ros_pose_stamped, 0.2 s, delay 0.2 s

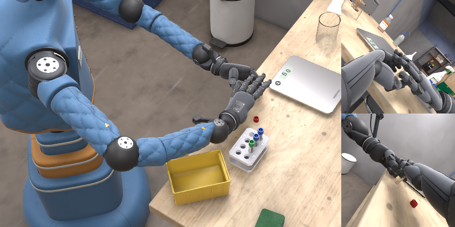R 640 -286 2, 43 37 -83, 57 60 56, 29, tips 59 103 74, 33 142 96, 6 154 100, -22 144 97. L 651 -264 41, 2 -99 -11, -100 -2 0, 36, tips 17 -20 124, 26 -73 125, 6 -73 124, -13 -40 66. Camera 314 -1375 1409, 5 62 -78, 98 -17 -7
right_pose: {position: {x: 0.6404, y: -0.2855, z: 0.0023}, orientation: {x: 0.362, y: 0.885, z: 0.262, w: 0.134}}
right_gripper: {position: 0.0287}
right_thumb: {thumb_x: 0.0586, thumb_y: 0.1030, thumb_z: 0.0742}
right_index: {index_x: 0.0333, index_y: 0.1424, index_z: 0.0963}
right_middle: {middle_x: 0.0056, middle_y: 0.1540, middle_z: 0.1001}
right_ring: {ring_x: -0.0219, ring_y: 0.1441, ring_z: 0.0969}
left_pose: {position: {x: 0.6506, y: -0.2639, z: 0.0410}, orientation: {x: 0.533, y: -0.519, z: 0.477, w: 0.468}}
left_gripper: {position: 0.0363}
left_thumb: {thumb_x: 0.0168, thumb_y: -0.0202, thumb_z: 0.1238}
left_index: {index_x: 0.0259, index_y: -0.0732, index_z: 0.1247}
left_middle: {middle_x: 0.0056, middle_y: -0.0728, middle_z: 0.1245}
left_ring: {ring_x: -0.0131, ring_y: -0.0403, ring_z: 0.0665}

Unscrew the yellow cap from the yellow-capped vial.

right_pose: {position: {x: 0.6368, y: -0.2844, z: -0.0193}, orientation: {x: 0.361, y: 0.891, z: 0.247, w: 0.124}}
right_gripper: {position: 0.0135}
right_thumb: {thumb_x: 0.0584, thumb_y: 0.1032, thumb_z: 0.0743}
right_index: {index_x: 0.0332, index_y: 0.1409, index_z: 0.0986}
right_middle: {middle_x: 0.0056, middle_y: 0.1431, middle_z: 0.1121}
right_ring: {ring_x: -0.0216, ring_y: 0.1437, ring_z: 0.0970}
left_pose: {position: {x: 0.6513, y: -0.2643, z: 0.0401}, orientation: {x: 0.533, y: -0.519, z: 0.476, w: 0.468}}
left_gripper: {position: 0.0365}
left_thumb: {thumb_x: 0.0169, thumb_y: -0.0201, thumb_z: 0.1238}
left_middle: {middle_x: 0.0056, middle_y: -0.0729, middle_z: 0.1244}
left_ring: {ring_x: -0.0133, ring_y: -0.0403, ring_z: 0.0659}
